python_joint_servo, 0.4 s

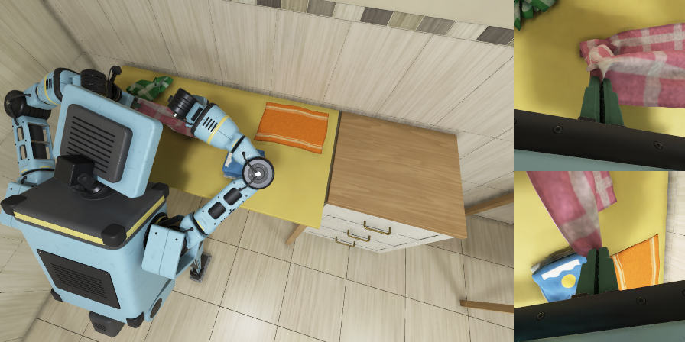R joints 150 42 -83 109 -88 97 -23, 529 -183 1063, 44 -1 -90, 90 0 44, 2. L joints 147 33 -80 106 91 -99 63, 524 126 1060, 42 0 -91, -16 -98 -7, 2. Torso joints 298. Base. Camera 35 -528 1787, 41 12 -90, 27 -96 -1
right.servo_j([2.612, 0.726, -1.444, 1.894, -1.539, 1.695, -0.402])
right.gripper.move(0.002)
left.servo_j([2.573, 0.572, -1.397, 1.846, 1.594, -1.730, 1.094])
left.gripper.move(0.002)
torso.move(0.298)
base.move(0.000, 0.000, 0.000)

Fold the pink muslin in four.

right.servo_j([2.571, 0.770, -1.437, 2.027, -1.468, 1.713, -0.306])
right.gripper.move(0.000)
left.servo_j([2.525, 0.611, -1.384, 1.982, 1.662, -1.739, 1.203])
